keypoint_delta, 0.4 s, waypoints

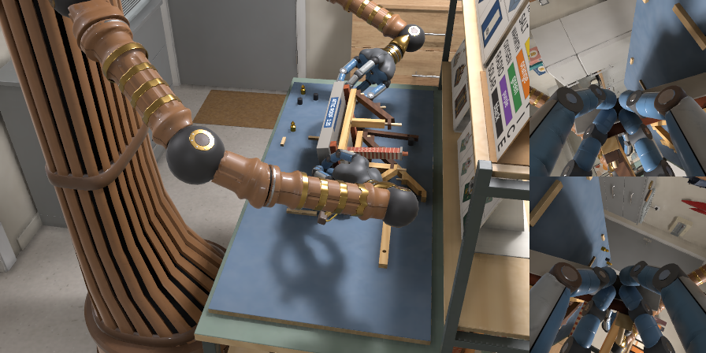R 103 881 1156, -43 31 85, 25 -86 44, 10, tips 0 -16 179, 16 0 179, 2 14 178, -15 -3 178. L 185 881 1519, -75 31 -58, -4 86 51, 10, tips 0 16 179, 16 0 179, 2 -14 178, -14 2 178. Base. Camera 1052, -3 61 79, 100 5 0

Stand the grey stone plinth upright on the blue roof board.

R476496511510524494506512502t500500500i500500500m487506502r494512503 L475496501514525501506511495t500500500i501500500m487492503r490494504 B500500500
